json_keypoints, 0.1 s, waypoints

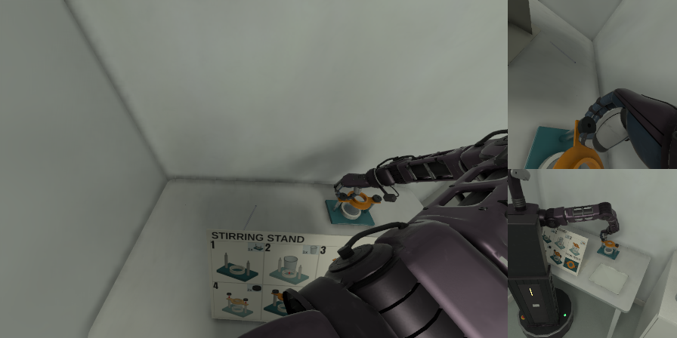R 273 -525 128, 0 1 -100, 87 49 0, 22, tips 13 21 104, 20 56 105, 6 55 105, -9 36 47, -18 35 42. Base. Head -30 46. Camera 119 -44 661, 60 -35 -72, -50 -87 0
{"arm": {"points": [272.6, -526.3, 247.9, 254.2, -535.8, 127.9, 291.0, -515.2, 128.0], "thumb": [12.6, 20.9, 104.4], "index": [20.1, 55.8, 105.3], "middle": [5.5, 55.5, 105.2], "ring": [-8.8, 36.0, 46.9], "little": [-18.4, 34.9, 42.5]}, "base": [0.0, 0.0, 0.000], "head": [-0.525, 0.802]}

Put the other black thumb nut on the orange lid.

{"arm": {"points": [272.5, -525.7, 248.1, 260.4, -531.7, 128.0, 285.0, -518.3, 128.1], "thumb": [13.6, 32.9, 101.6], "index": [19.1, 50.6, 104.0], "middle": [5.2, 51.0, 103.6], "ring": [-9.0, 36.3, 46.8], "little": [-17.9, 34.4, 42.8]}, "base": [0.1, 0.0, 0.000], "head": [-0.518, 0.802]}
